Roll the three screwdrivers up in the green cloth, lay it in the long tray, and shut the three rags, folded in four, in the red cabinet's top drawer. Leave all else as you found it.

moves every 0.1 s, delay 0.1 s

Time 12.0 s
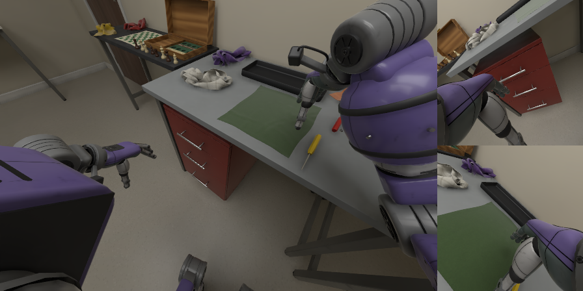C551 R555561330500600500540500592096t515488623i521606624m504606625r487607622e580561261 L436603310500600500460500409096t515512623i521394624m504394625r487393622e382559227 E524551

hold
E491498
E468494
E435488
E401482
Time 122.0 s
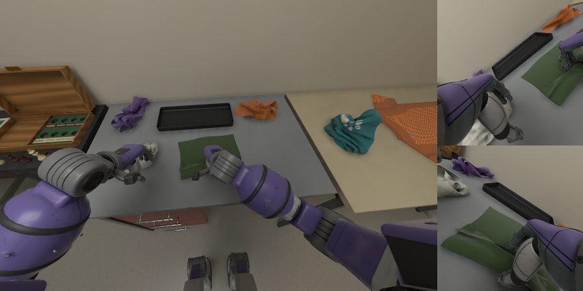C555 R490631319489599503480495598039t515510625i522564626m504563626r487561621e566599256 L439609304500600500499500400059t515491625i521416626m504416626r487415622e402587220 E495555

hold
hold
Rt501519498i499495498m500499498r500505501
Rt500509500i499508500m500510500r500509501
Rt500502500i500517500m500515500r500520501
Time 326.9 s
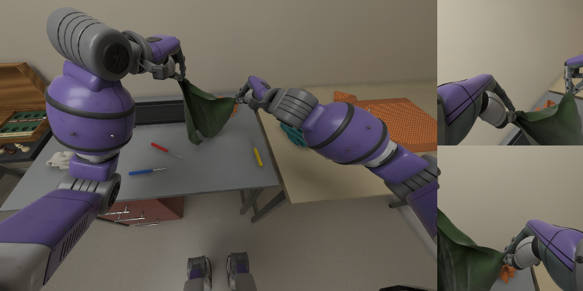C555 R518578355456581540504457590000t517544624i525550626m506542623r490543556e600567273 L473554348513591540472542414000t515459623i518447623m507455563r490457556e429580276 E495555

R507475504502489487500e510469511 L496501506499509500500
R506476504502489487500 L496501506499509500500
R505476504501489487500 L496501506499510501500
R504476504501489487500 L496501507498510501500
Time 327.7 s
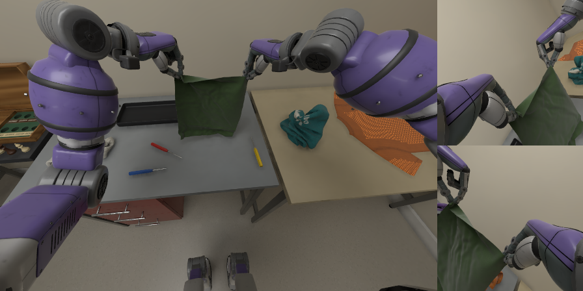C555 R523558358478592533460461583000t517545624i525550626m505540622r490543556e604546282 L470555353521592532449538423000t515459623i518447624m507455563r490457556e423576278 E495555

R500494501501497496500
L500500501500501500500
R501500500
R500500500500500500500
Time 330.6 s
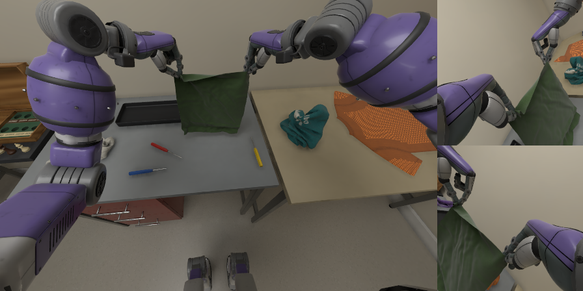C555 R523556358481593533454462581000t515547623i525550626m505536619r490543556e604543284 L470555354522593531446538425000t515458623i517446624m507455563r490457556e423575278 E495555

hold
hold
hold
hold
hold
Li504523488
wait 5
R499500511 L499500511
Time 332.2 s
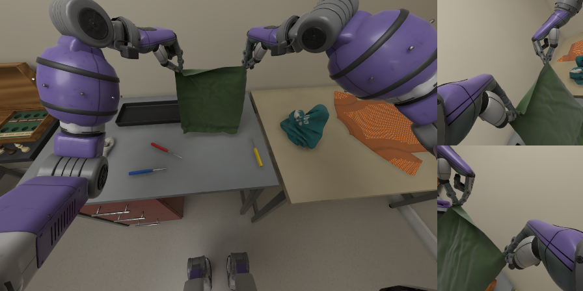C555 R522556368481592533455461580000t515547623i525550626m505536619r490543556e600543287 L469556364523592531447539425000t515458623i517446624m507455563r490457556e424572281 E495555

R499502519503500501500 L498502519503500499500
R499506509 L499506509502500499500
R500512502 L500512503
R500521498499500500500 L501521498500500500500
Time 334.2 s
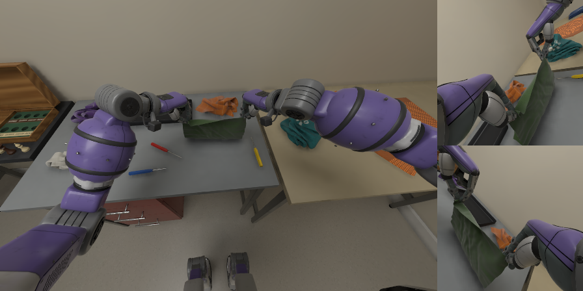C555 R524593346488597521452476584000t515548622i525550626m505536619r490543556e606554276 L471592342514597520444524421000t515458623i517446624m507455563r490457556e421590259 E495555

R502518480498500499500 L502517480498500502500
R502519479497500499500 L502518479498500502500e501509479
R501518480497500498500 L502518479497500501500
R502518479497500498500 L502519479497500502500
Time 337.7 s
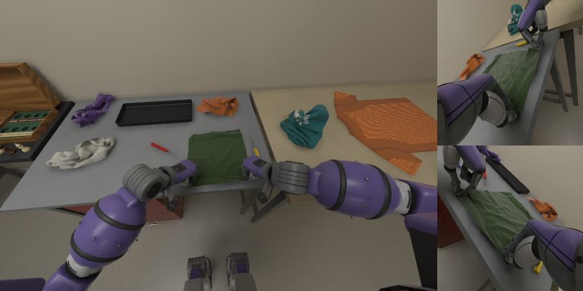C555 R527630305500600500451500587000t515549622i525550626m505536619r490543556e610566259 L474631301500600500442500419000t516458623i517446624m507455563r490457556e419598221 E495555

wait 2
Rt503520490i494484493m500499500 Lt503477489i504522489
Rt502507495i498496498m501509503r500499503 Lt501489495i502512495m500500502r500501503
Rt500487502i499508500m502523507r500499505 Lt500506500i499496500m500501505r500503506
Rt501481502i500519501m501527506r500497507 Lt499516501i498486501m499501510r500504507
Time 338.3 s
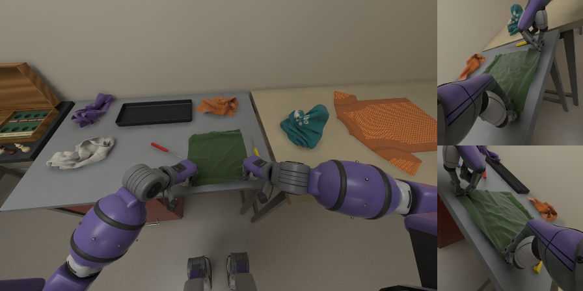C555 R528630305500600500451500587000t515549621i525549625m505538619r490542557e610565259 L474631301500600500442500419000t516459623i517446624m507455564r490458557e419598221 E495555

Rt501475504i499515499m501523506r500498507 Lt499517501i498484501r500502506
Rt498473504i498515499r500499505 Lt500512501i499489501r500499505
Rt499489501i498505499m500508501r500500503 Lt500504500i500497500m500500502
Rt499498500
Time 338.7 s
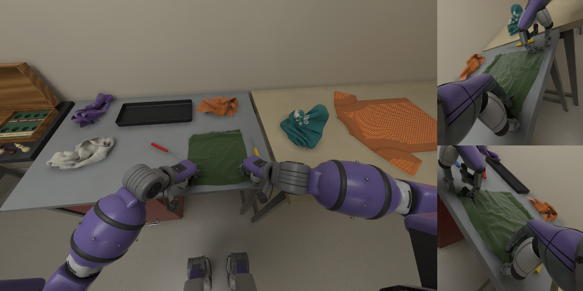C555 R528630305500600500451500587027t516524625i524569625m506563624r490540565e610565259 L474631301500600500442500419016t515475624i515431625m506456573r490460565e419598221 E495555

Ri500498500
Rt500502500
Rm500501500
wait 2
R501489497500499500500 L500489498500499500500
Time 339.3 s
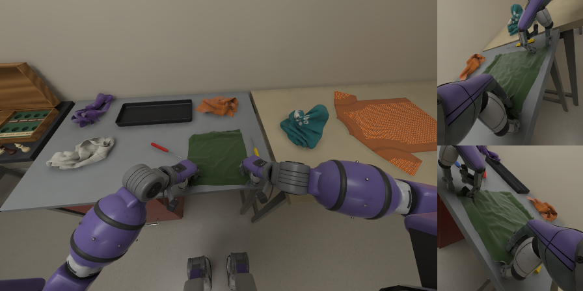C555 R528630305500600500451500587028t515525625i523568625m506568625r490540566e610565259 L474631301500600500442500419016t515475624i515432625m506457574r490460566e419598221 E495555

R502478495500498500500 L499476497
R504469494500497500500 L497467496500498500500
R506468495499495500500 L495467497500497500500e501501508
R508472498499491500500 L492471498500494500500
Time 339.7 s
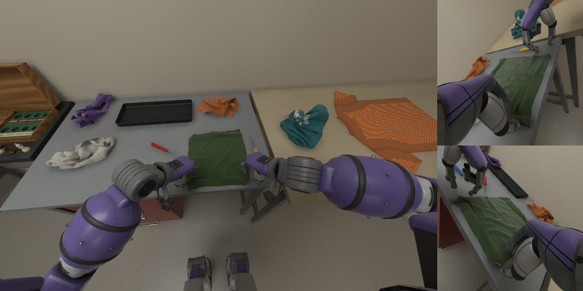C555 R529621303500600500448500585028t515525625i523568625m506568625r490540566e612561259 L473620300500600500444501417016t515475624i515432625m506457574r490460566e418598223 E495555

R510477502500486500500 L490477500499490500500
R513480504500484500500 L485480502499488501500
R515482506500483500500 L481482503500488501500
R517484508499483500500 L476484504500488500500
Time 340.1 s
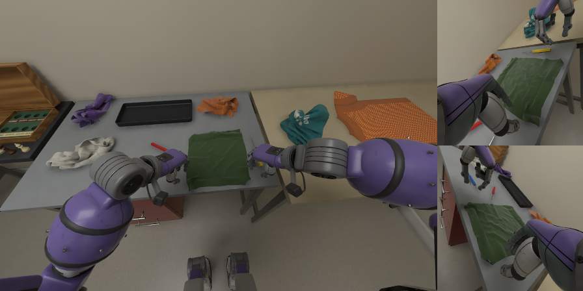C555 R534611304500600500432500573028t515525625i523568625m506568625r490540566e618550257 L467610300500600500457500410016t515475624i515432625m506457574r490460566e419598225 E495555

R519486511499483500500 L473487506500488500500
R522489514500483500500 L469489508500488500500
R523492516500483500500 L467492509500488500500
R520495514500486501500 L471495508499490501500
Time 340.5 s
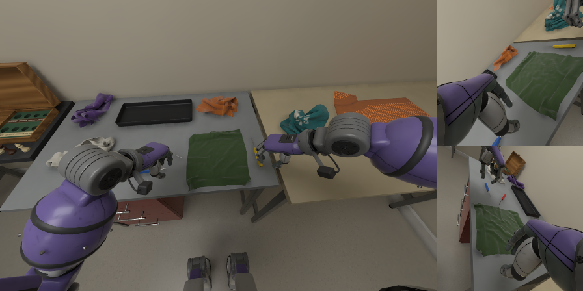C555 R542605309501600500416500554028t515525625i523568625m506568625r490540566e621540255 L455605303501600500473501404016t515475624i515432625m506457574r490460566e416597225 E495555

R514497511500490501500 L478498507499493501500
R508499506500495500500 L488499504500496500500
hold
hold
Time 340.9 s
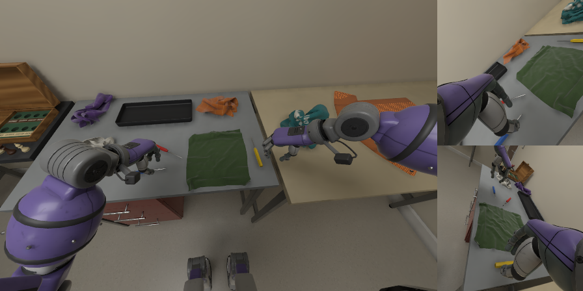C555 R547604313500600500410500543028t515525625i523568625m506568625r490540566e622538254 L448604305501600500482500402016t515475624i515432625m506457574r490460566e414595225 E495555

hold
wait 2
Lt500503501i499495501
Lt500515502i499483502
Lt500526502i499472501
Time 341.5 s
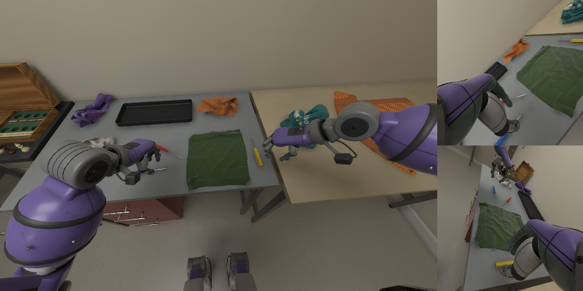C555 R547604313500600500410500543028t515525625i523568625m506568625r490540566e622538254 L448604305500600500482500402017t515476624i515430625m506457574r490460566e414595225 E495555

Lt501528499i501473498
Lt500522496i501481496
Lt500512497
hold
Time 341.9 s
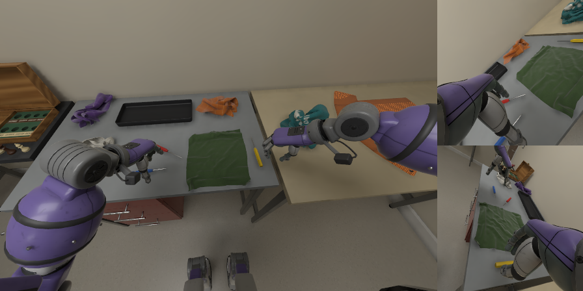C555 R547604312500600500410500543028t515525625i523568625m506568625r490540566e622538254 L448604305500600500482500402063t515506625i515401626m506457574r490460566e414595225 E495555

hold
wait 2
Rt500496501i500506502m500496498
Rt500485502i498518503m499483486
Rt500474501i495526501m499477469
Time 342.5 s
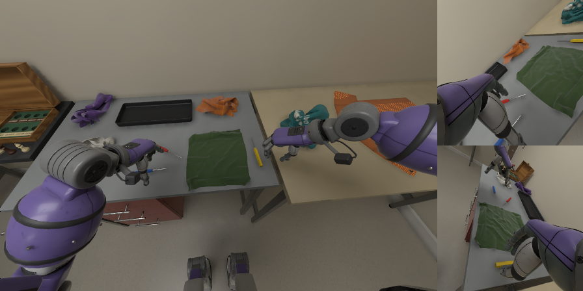C555 R547604312500600500410500543031t515523625i523572627m506565624r490540566e622538254 L448604305500600500482500402070t515512623i515397624m506457574r490460566e414595225 E495555

Rt500470498i494527497m500482459
Rt500478496i494519495m501493467
Rt500488497i496510497m501498485
Rm501499494
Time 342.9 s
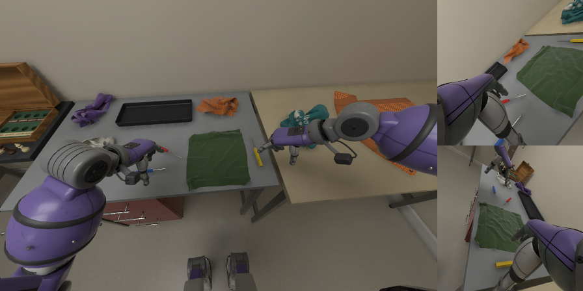C555 R547604312500600500410500543068t515491624i516603624m506543578r490540566e622538254 L448604305500600500482500402070t515512623i515397624m506457574r490460566e414595225 E495555

Rm500500497
hold
R500501501500499500500t500507502i500498501 L499501501t500497501i500503501
R499504505500496500500t500513502i500492502 L495504502500498500500t500492501i500508501
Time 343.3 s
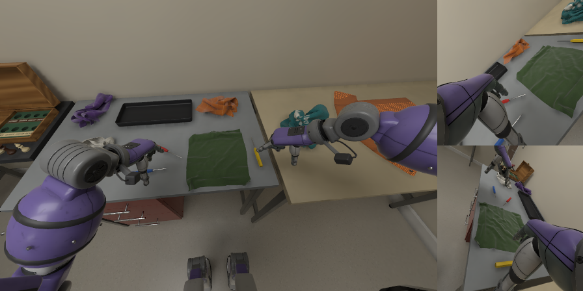C555 R547604313500600500410500543072t515488623i515605624m506543575r490540566e622538254 L448604305500600500482500402070t515512623i515397625m506457574r490460566e414595225 E495555

R497507509500493500500t500515500i500489501 L489507503500496500500t500489501i500512500
R495510513500489500500t500510497i500488500 L483511505500494500500t500488500
R494513516500486500500t500508493i500489493e489513521 L480513507500492501500t500490497i500505497
R494514517500486500500t500509487i500487486 L479513507500491501500t500489491i500507490
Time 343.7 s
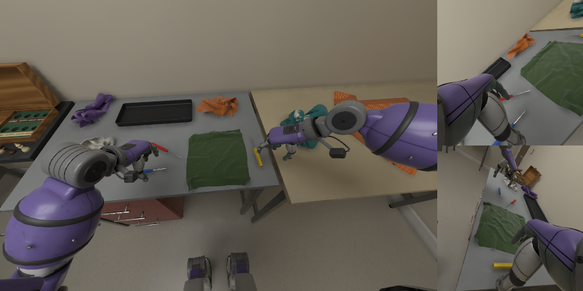C555 R546608317500600500405500531048t515505623i515591625m506543575r490540566e620542258 L443608306500600500489500401050t515499624i515410625m506457574r490460566e413595223 E495555

R494514517500486500500t501510485i501488484 L479513506500492500500t501488483i501511482
R494514517500485500500t501511489i501490489 L479514506500492500500t501491486i501510485
R494513517500485500500t501512495i501490496 L479514507501491500500t501490491i501509492
R494513517501485500500t500503499i500499499 L479514507501491500500t501490497i501509499
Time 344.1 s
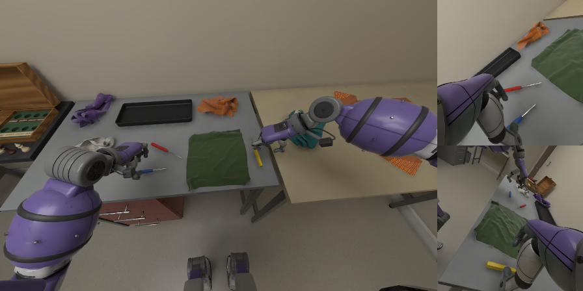C555 R543614324500600500400500510026t516518607i516575608m506543574r490540566e613548268 L434613309500600499501499400029t516484608i516423608m506457574r490460566e414595220 E495555

R494513516501486499500t500506498i501494498m500500498r500500498 L480514506500492500500t500496498i501504499r500500499
R495511514500488499500t500501499i500497500m500501500r500501500 L483511505500494500500t499501500i500501500r499500500
R497508510500492500500r500500501 L487508504500495500500t499500500i500502500r500501500
R498504505500496500500t501501501m500500501r500500501 Lt500498500r500500501
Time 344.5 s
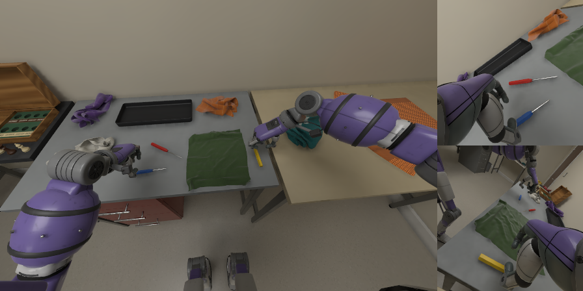C555 R541619330500600500400500491018t516524606i517569607m506544574r490541566e606554276 L426618312501600500511500401021t516479606i517429607m506457574r490460566e414596219 E495555

Rt501504499i501495498m500500499r500500499 L498501500t501496500
Rt500501500i500499500m500499500r500500499 Lt501495499i501504499m500500499r500500499
Rr500499500 L500500500t500499500i500501500m500500501r500500499
R501501500t500499501m500500501r500500501 L500501500t500499500i500502500m501500500
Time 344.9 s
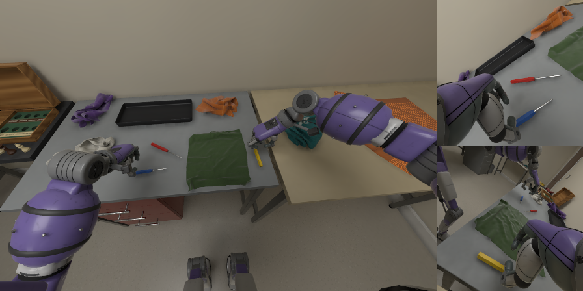C555 R541619331500600500401500488015t517526606i517567607m506543574r490540565e604555278 L425619312501600500513500401014t517474606i518433607m506457574r490460566e415596219 E495555

R501506500 L500506500t500501501i499498501m500500501
R500512501 L500512500500499500500
R500518501500499500500 L501517500500498500500
R500520501500498500500 L501520499500498500500
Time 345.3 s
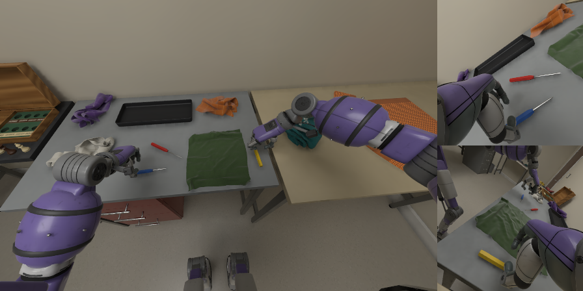C555 R541623332500600500401500488016t517525607i517568608m506543574r490540566e603556278 L425623312500600500514500401015t517475607i517432608m506457575r490460566e415596218 E495555

R500519501 L500520499500498500500
R500517500500499500500 L500517499
R500515499 L500514500500499501500
R500512500e497502502 L500512500
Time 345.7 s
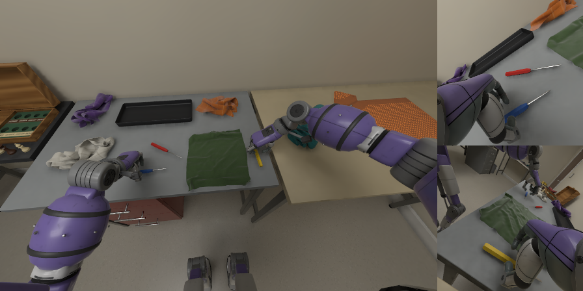C555 R541631331500600499401500486016t517525607i517568608m506543574r490540566e600560279 L425630312500600500516500401016t517475607i517431608m506457575r490460566e418597216 E495555

R500510501 L500511500
R499509500 L500510499
R500508500 L500508500
R500507500 L500507500
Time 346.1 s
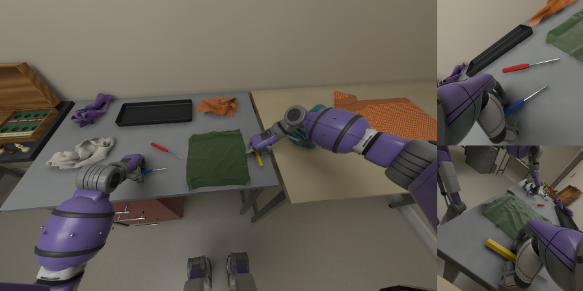C555 R541635331500600499401500486016t517525607i517568608m506543574r490540566e599561279 L425635312500600500517500401016t517475607i517431608m506457575r490460566e419598215 E495555

R500504500
L500502500
hold
Ri500501501
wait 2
Rt500505500i500496501 Lt501495500i501504501
hold
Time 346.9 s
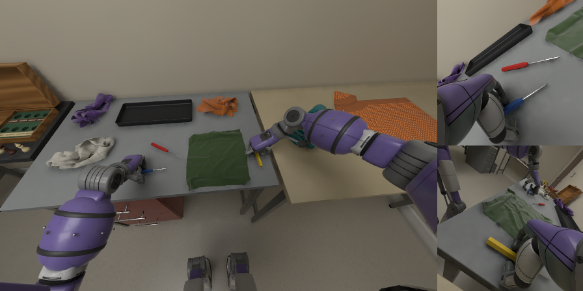C555 R541636332500600500401500486015t517525607i517568607m506543574r490540566e598562280 L425636312500600500517500401015t517475607i517432607m506457575r490460566e420598214 E495555

Ri500495500 Li500505501
R501503500t500502500i500495500 L501502499t500498500i500505500
Rt500502500i500495500 Li500505500
Rt500502500i500496501 Lt500498500i501505501
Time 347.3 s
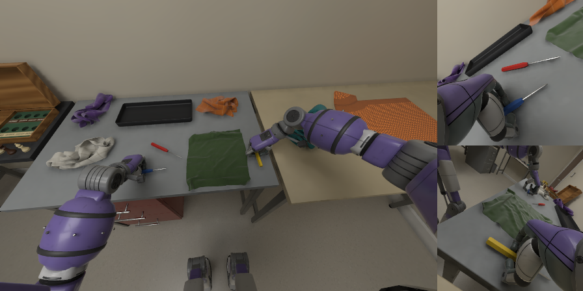C555 R541636332500600500401500486008t517530606i518562607m506543574r490540566e598562280 L425636312500600500517500401007t517470606i518438607m506457575r490460566e420598214 E495555

Rt500503500i500496501 L500502500t500497500i500504501
Rt500500499i500499500 Lt500501500i500501500
Rt501502498i501498498m500500497r500500498 Lt500498498i500502498m500500498r500500499
Ri501497498r500500497 Lm500500497r500500497
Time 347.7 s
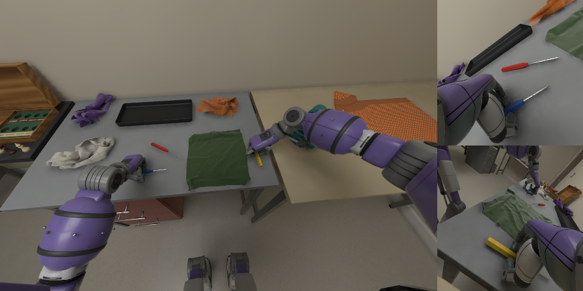C555 R541636332500600500401500486006t517531606i518560607m506543574r490540566e598562280 L425636312500600500517500401006t517469607i518440608m506457575r490460566e420598214 E495555

Rt500503499i500496499m500500497r500500497 Lt501496498i501503499m500500497
Rm500500497r500500497 Lm500500497r500500497
Rm500500497r500500497 Lm500500497r500500497
Rt500502499m500500497r500500497 Lt500498499m500500497
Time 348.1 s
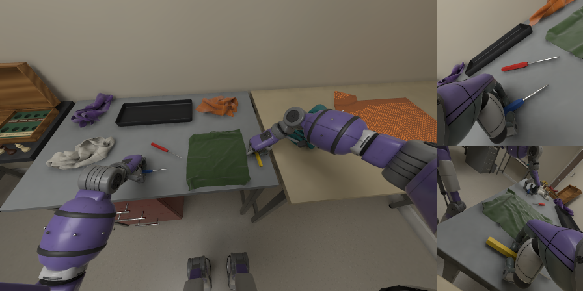C555 R541636332500600500401500486004t518532606i518560607m506544570r490540562e598562280 L425636312500600500517500401004t518467606i519440607m506457570r490460562e420598214 E495555

Rm500500497r500500497 Lm500500497r500499497
R501501500 L500500500
R501499500m500500497r500501498 L500498500m500500497r500499498
R501496500 L500496500500500500500
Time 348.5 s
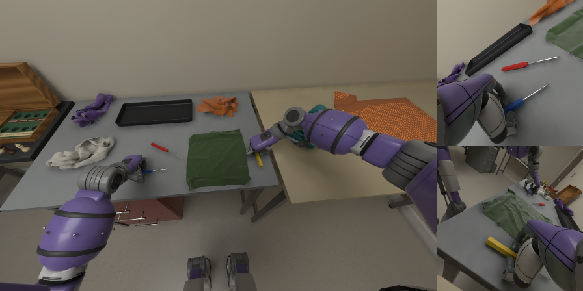C555 R541636332500600500401500486004t518533606i518560607m506544566r490541559e598562280 L425636312500600500517500401004t518467606i519440607m506457567r490459559e420598214 E495555

R501493500 L500493500
R500491500 L500491500
R500491500 L500491500
R500491500 L500491500
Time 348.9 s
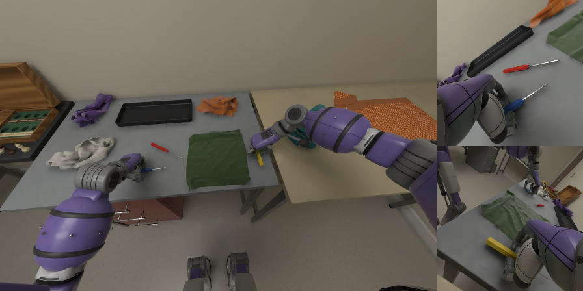C555 R541633332500600500401500486004t518533606i518560607m506544565r490541558e599561279 L425633312500600500517500401004t518467606i519440607m506457565r490459558e419598215 E495555

R500492500 L500492500
R500492500 L500492500
R500492500 L500492500
R500491500 L500491500
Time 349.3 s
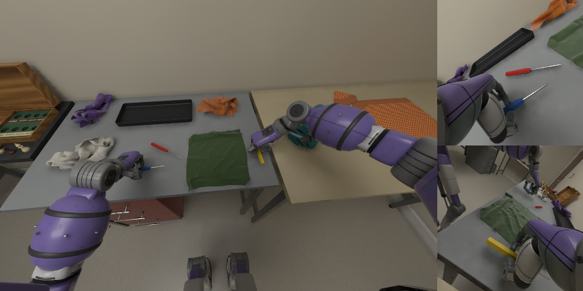C555 R541629332500600500401500486004t518533606i518560607m506544565r490541558e600560279 L425629312500600500517500401004t518467606i519440607m506457565r490459558e418597215 E495555

R500491499 L500491500
R500493499 L500493500
R500495500 L500494500
R500496501
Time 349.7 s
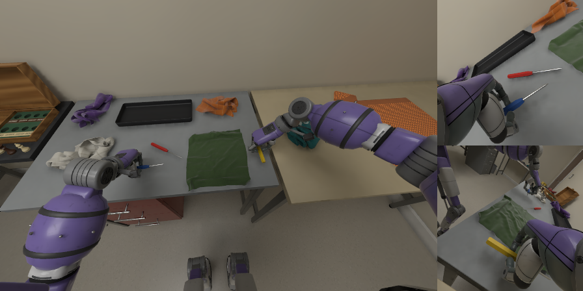C555 R541626331500600500401500486004t518533606i518560607m506544565r490541558e602558279 L425626312500600500517500401004t518467606i519440607m506457565r490459558e418597216 E495555

hold
L500500500t499499499i500505498m500499499r500499499
hold
hold
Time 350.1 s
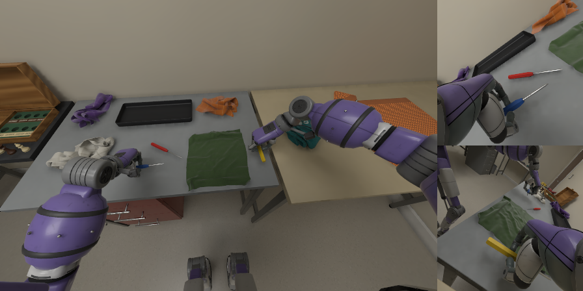C555 R541625332500600500401500486004t518533606i518560607m506544565r490541558e602558279 L425625312500600500517500401004t518467606i518440607m506456564r490458557e417597217 E495555

R500499499500503500500 L508499501
R500497499500507500500 L516499501500501500500
R501495499500511500500 L525498502500502500500
R501495499500513500500 L530498502
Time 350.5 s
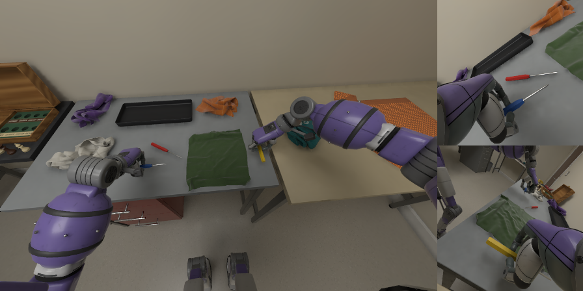C555 R541624332500600500400500493004t518533606i518560607m506544565r490541558e603557278 L429625312500600500516500401004t518467606i518440607m506456564r490458557e419598217 E495555

R501495498500514500500 L532498503500502500500
R501495498500514501500 L532499503
R502495498501514500500e511491491 L532499503500502500500
R502495499501514500500e510490492 L532499503500503500500
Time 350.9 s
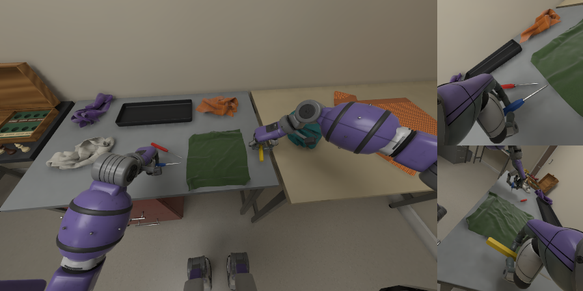C555 R542622331500600500401500514004t518533606i518560607m506544565r490541558e607555274 L443624313500600500514500401004t518467606i518440607m506456564r490458557e425600221 E495555

R503494499500514500500 L532499503
R503495498500515501500 L532500503500502499500
R503496498500514501500 L532500503500502499500
R503496498500514500500 L532500502500502500500
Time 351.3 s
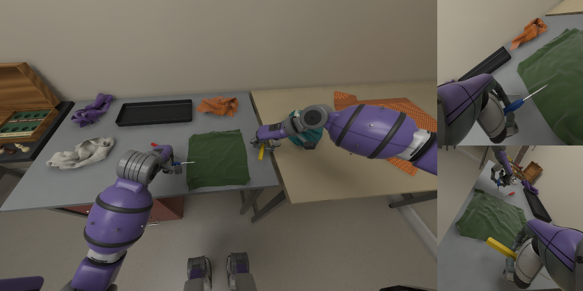C555 R543620330500600500406499534004t518533606i518560607m506544565r490541558e611552270 L456624315500600500510500401004t518467606i518440607m506456564r490458557e433603225 E495555

R503496498500514500500 L533500503500502500500e510502512
R504497498500515500500 L535500503e506500515
R506497499500515500500 L536501503e505499517
R507496499500516500500 L540502503e505498521
